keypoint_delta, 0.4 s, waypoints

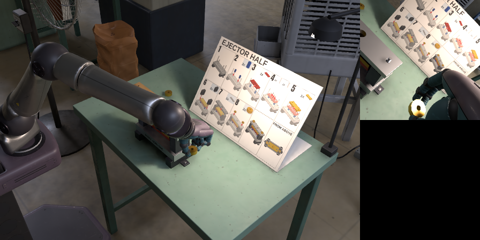R 35 767 790, 2 100 2, 61 -3 79, 21, tips 15 28 124, 23 63 125, 6 64 125, -10 41 57, -21 41 52. Base. Camera 918, 0 64 77, 100 0 0

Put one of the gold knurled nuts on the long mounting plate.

R476474582519500510474501498t503526490i498487495m500488495r499501499l500501499 B500500500
